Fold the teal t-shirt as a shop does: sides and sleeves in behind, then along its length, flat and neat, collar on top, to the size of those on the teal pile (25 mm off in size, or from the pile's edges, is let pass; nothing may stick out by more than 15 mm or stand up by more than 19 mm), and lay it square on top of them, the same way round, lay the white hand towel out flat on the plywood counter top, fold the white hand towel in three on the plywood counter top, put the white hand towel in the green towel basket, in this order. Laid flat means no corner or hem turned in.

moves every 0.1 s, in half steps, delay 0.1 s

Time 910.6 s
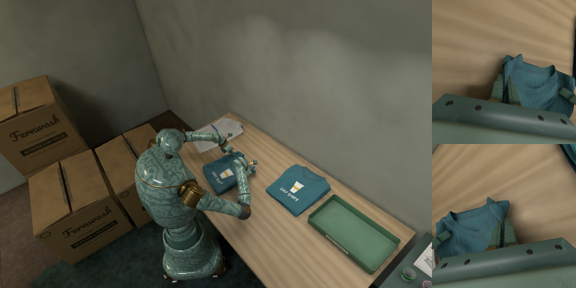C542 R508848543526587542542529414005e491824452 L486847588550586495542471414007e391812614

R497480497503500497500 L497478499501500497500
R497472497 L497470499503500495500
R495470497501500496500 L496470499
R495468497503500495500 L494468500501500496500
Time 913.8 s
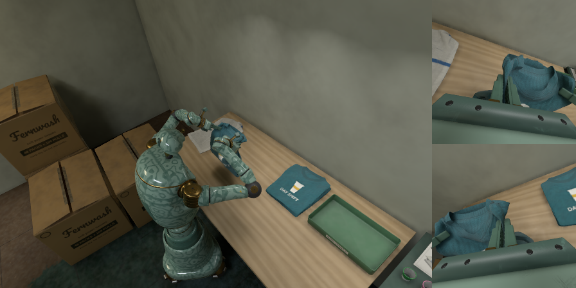C542 R496772538546561565564527428005e507783458 L467771579576561520544473414007e391768623

L497494499
hold
hold
hold
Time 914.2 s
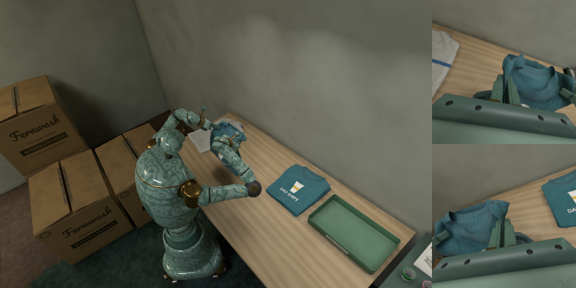C542 R496771538546561565565527429005e507782458 L467771579576561520544473414007e391768623

hold
hold
hold
hold
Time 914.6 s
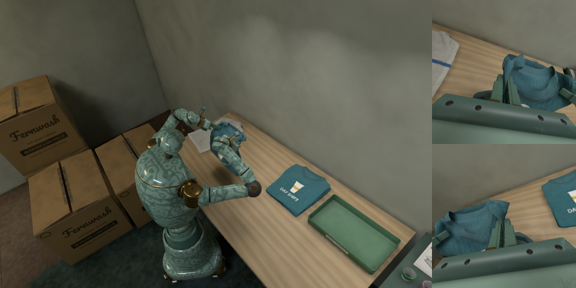C542 R496771537546561565565527429005e507782458 L467771579576561520544473414007e391768623

hold
hold
B501496500
B502488500
B502479500
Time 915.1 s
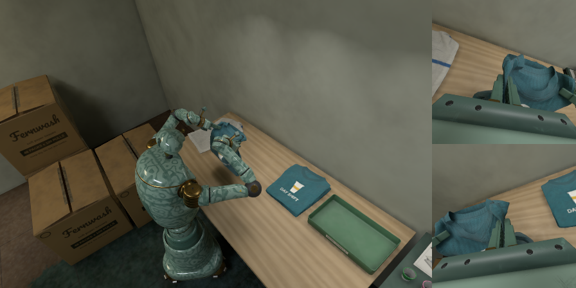C542 R497771536546561565565527429005e509782457 L468771578577561520544473414007e393768622

B503470500
R501498496 B504463500
L501498497 B505456500
B506449500
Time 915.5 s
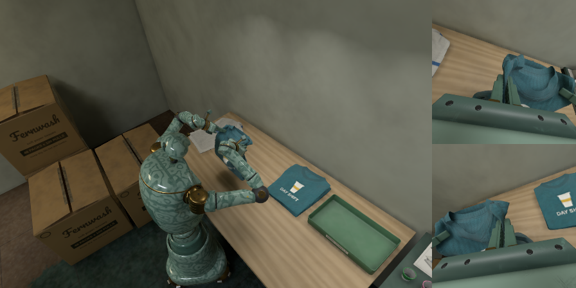C542 R507771524546561565565527429005e519782444 L479771565577561520544473414007e403768609

B506444501
B507440501
B507437500
B507435500
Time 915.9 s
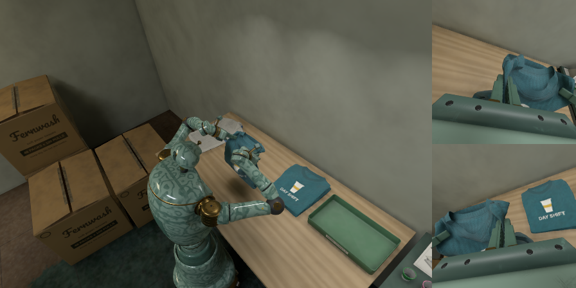C542 R524771504546561565565527429005e536782424 L496771545576561520544473414007e420768589

B507435500
B507436500
B507439500
B506443500
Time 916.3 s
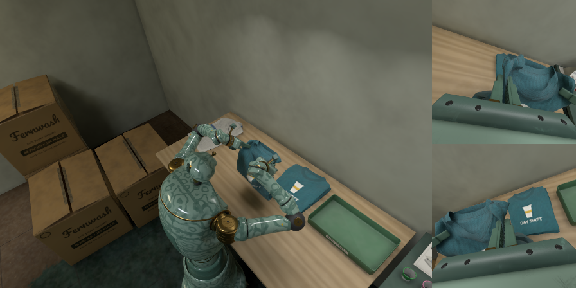C542 R543771482546560565565527429005e555782403 L515771522576561521544473414007e438768567

B506447500
B505452500
B505460500
B504467500
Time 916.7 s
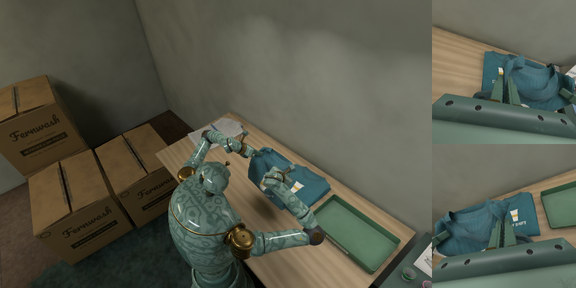C542 R557771465546560565565527429005e568782386 L529771506576561521544474414007e452768551

B503475500
B502484500
B501493500
hold
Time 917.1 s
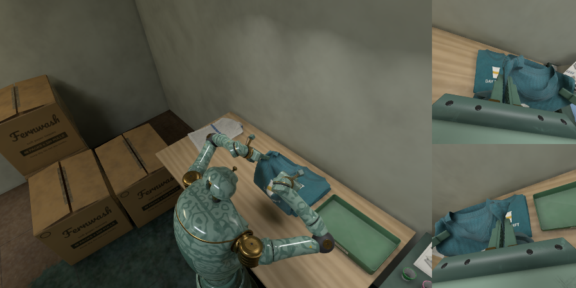C542 R562771459546560565565527429005e573782380 L534771500576561521544474414007e457768545

hold
hold
hold
hold
